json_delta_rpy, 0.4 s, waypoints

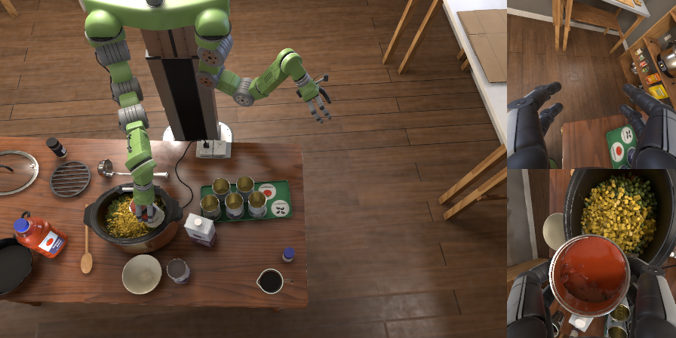R 675 -52 263, 24 -15 -96, -97 -10 -22, 58, tips 19 -38 147, 18 35 147, -18 37 146, -18 -40 146. L 282 626 303, 38 60 -70, 92 -17 35, 91, tips 18 54 146, 18 -53 147, -18 -54 147, -18 54 146. Base. Camera 1158 316 1551, -45 1 -90, 2 100 1

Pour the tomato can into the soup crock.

{"right": {"position": {"x": 25.9, "y": -9.5, "z": 1.9}, "rotation": {"roll": 6.6, "pitch": -3.2, "yaw": -23.4}, "grip": 0.34, "thumb": {"thumb_x": -0.2, "thumb_y": 17.4, "thumb_z": -3.0}, "index": {"index_x": 0.0, "index_y": -26.0, "index_z": -6.1}, "middle": {"middle_x": 0.0, "middle_y": -26.2, "middle_z": -6.0}, "ring": {"ring_x": 0.0, "ring_y": 26.6, "ring_z": -5.1}}, "left": {"position": {"x": -0.3, "y": 0.0, "z": 0.1}, "rotation": {"roll": 0.0, "pitch": 0.1, "yaw": 0.0}, "thumb": {"thumb_x": 0.0, "thumb_y": -0.1, "thumb_z": 0.0}, "middle": {"middle_x": 0.0, "middle_y": -0.1, "middle_z": 0.0}}, "base": {"forward": 0.1, "left": 0.0, "turn_left": 0.0}}
